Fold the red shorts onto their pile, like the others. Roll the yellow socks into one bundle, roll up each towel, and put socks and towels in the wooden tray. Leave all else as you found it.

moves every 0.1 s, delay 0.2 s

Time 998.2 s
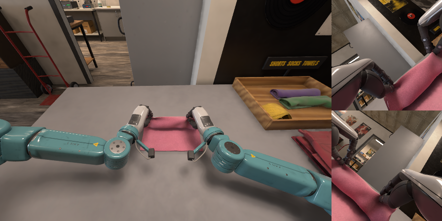C543 R524598346479569569489428568000t516535624i522551626m503548625e606587268 L482598348521569569489572431000t516464624i521450626m506452624e400561290 E500543

R500504487 L500503488
R500504488500498500500 L500505487500502500500
R500505488498498500500 L500505488499502501500
R500505489 L500505489498501501500
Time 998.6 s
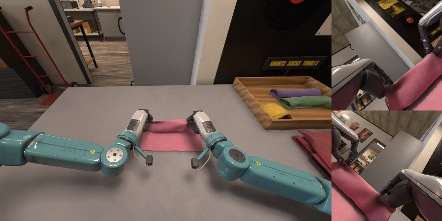C543 R524600341475567570486426566000t516535624i522551626m503548625e608588263 L482600342524567570487574434000t516464624i521450626m506452624e398563288 E500543

R500506489497499499500 L500506489497500501500
R499507489497500499500 L499507489496500500500
R500507489497501499500 L499507490496499500500e501501500
R499507490496501499500 L500508490496499501500e503501502
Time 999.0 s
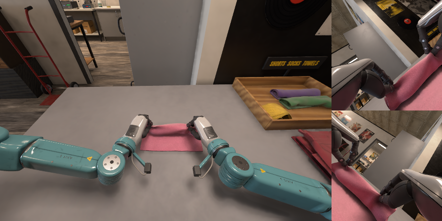C543 R524602336474569567484428568000t516535624i522551626m503548625e610588262 L482602338524569568486572432000t516464624i521450626m506452624e397564288 E500543

R500508491496502499500e498502501 L501508491497498501500
R499509492496504499500e496504501 L500509491497497501500
R499507493497504500500 L500507493497497501500
R499505495498503500500 L500505496
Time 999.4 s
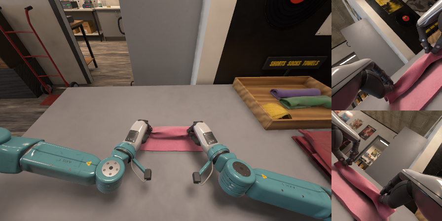C543 R524606331478574564485433572000t516535624i522551626m503548625e609589261 L482606333522573564487568427000t516464624i521450625m506452624e399566288 E500543

R500503498 L501504498499499500500
hold
L500500500
hold
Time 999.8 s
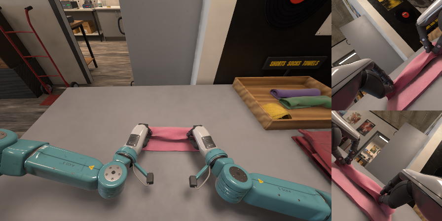C543 R524608330480575563488434574000t516535624i522550626m503548625e608591261 L482608331520575563488566426000t516464624i521450625m506452624e400567288 E500543

Rt503533485i496476488
R500498500t502525490i497484493m502496497
R500496499t500508497i499502499m501507499
Rt499496500i499507499m501513500
Rt499493500i498515500m501514500
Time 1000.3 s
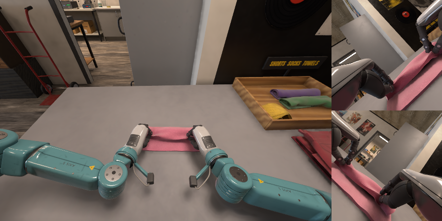C543 R524607329480575563488434574000t516536624i524551626m504551625e608590261 L482608331520575563488566425000t516464624i521450625m506452624e400567288 E500543

Rt499491501i498514499m501513501
Rt500495500i499509499m500505500
Rt500499500i499502500m500501500
Ri500498501
